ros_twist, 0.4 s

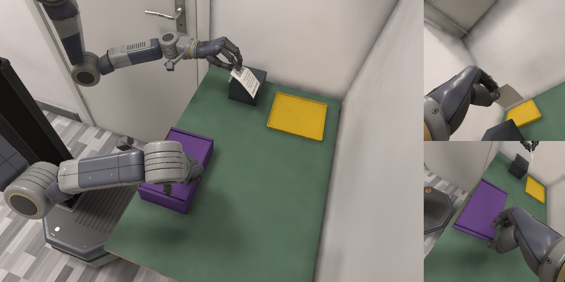R 544 -92 955, -14 -21 -97, 9 97 -22, 30, tips 15 24 124, 21 70 125, 4 70 125, -13 71 121, -27 73 109. L 576 331 1005, 87 -2 -50, -50 1 -87, 0, tips 15 -41 124, 21 -52 125, 4 -53 125, -12 -48 121, -27 -50 109. Base. Camera 732 -381 1605, -18 56 -81, 94 33 2

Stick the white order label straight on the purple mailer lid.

right_twist: {linear: {x: 0.000, y: 0.000, z: 0.000}, angular: {x: 0.00, y: 0.00, z: 0.00}}
right_gripper: {position: 0.031}
right_thumb: {thumb_x: 0.000, thumb_y: 0.000, thumb_z: 0.000}
right_index: {index_x: 0.000, index_y: 0.000, index_z: 0.000}
right_middle: {middle_x: 0.000, middle_y: 0.000, middle_z: 0.000}
right_ring: {ring_x: 0.000, ring_y: 0.000, ring_z: 0.000}
right_little: {little_x: 0.000, little_y: 0.000, little_z: 0.000}
left_twist: {linear: {x: 0.046, y: -0.222, z: -0.013}, angular: {x: 0.01, y: 0.00, z: 0.01}}
left_gripper: {position: 0.000}
left_thumb: {thumb_x: 0.000, thumb_y: 0.000, thumb_z: 0.000}
left_index: {index_x: 0.000, index_y: 0.000, index_z: 0.000}
left_middle: {middle_x: 0.000, middle_y: 0.000, middle_z: 0.000}
left_ring: {ring_x: 0.000, ring_y: 0.000, ring_z: 0.000}
left_little: {little_x: 0.000, little_y: 0.000, little_z: 0.000}
cmd_vel: {linear: {x: 0.000, y: 0.000}, angular: {z: 0.000}}
